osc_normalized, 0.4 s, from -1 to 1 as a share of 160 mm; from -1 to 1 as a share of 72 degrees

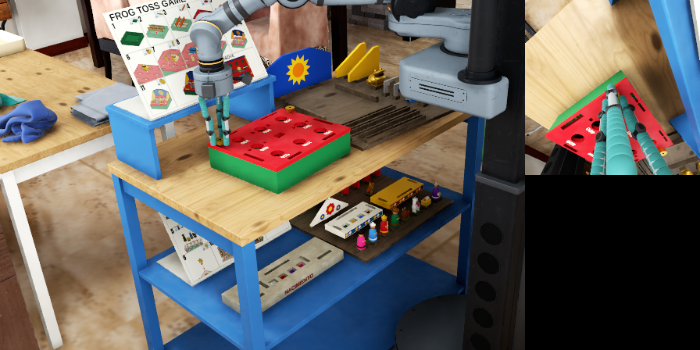R 552 413 95, 0 0 -100, 99 16 0, 25. Base. Camera -752 1366 816, 68 -57 -46, -67 -74 -8

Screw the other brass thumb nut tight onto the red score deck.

[0.004, 0.004, -0.001, 0.002, 0.002, -0.619, 1.00, 0.000, 0.000, 0.000]
